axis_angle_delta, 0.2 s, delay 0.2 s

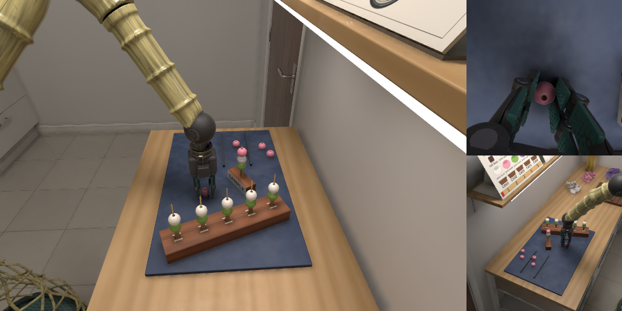R 448 -648 36, 0 0 -100, 43 -91 0, 26. Base. Camera -141 -918 647, 77 23 -59, 29 -96 0

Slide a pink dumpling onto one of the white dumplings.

position: -1.9 -0.1 3.8; rotation: -0.37 -0.93 0.00 0.1; gripper: 2.0
base: 0.0 0.0 0.0
